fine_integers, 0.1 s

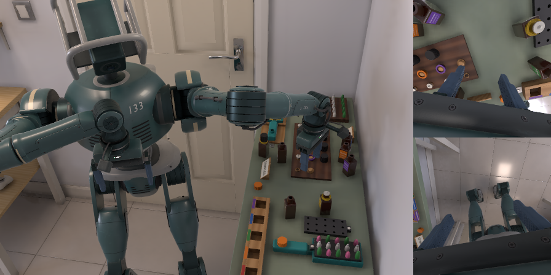R 288 20 242, 0 0 -100, 0 -100 0, 110. L 155 553 108, -1 1 -100, 67 -74 -1, 63. Base. Camera 1060 186 952, -79 5 -61, 12 99 -7
28764,1952,24189,31415,4,5,11000,15490,55309,10775,-29217,-11168,45,6333,0,0,0

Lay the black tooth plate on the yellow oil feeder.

28761,1960,24187,31419,2,-4,11000,20809,55338,10975,-28386,-13340,-82,6333,9,-7,-2
